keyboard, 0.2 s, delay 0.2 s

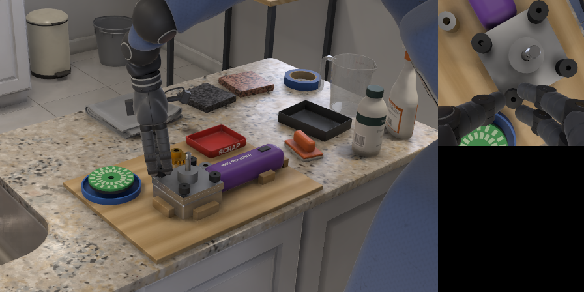R -95 769 1354, 14 99 -1, 13 -3 -99, 12, tips 0 -18 177, 15 17 178, -15 16 178. Base. Camera 1784, 2 47 88, 100 -4 0

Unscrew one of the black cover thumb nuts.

> a1 s1 k3 q23 x12 thumb 0 1 0 index 0 -1 0
